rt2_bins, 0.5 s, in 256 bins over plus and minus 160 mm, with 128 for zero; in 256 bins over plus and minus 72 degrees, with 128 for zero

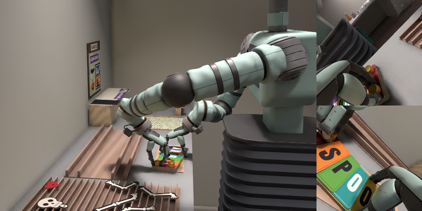R 358 -21 9, 2 0 -100, 99 -16 2, 81, tips 13 -8 104, 18 86 105, 4 85 106. L 407 109 30, 0 -1 -100, 100 7 0, 17, tips 12 -23 105, 20 -53 105, 5 -52 106. Base. Camera 317 1202 505, 8 -97 -25, -100 -9 2

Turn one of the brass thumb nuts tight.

0 128 128 128 128 128 128 48 128 128 128 128 128 128 128 128 128 128 128 128 128 128 128 255 130 109 121 126 137 125 128 136 124 128 128 128
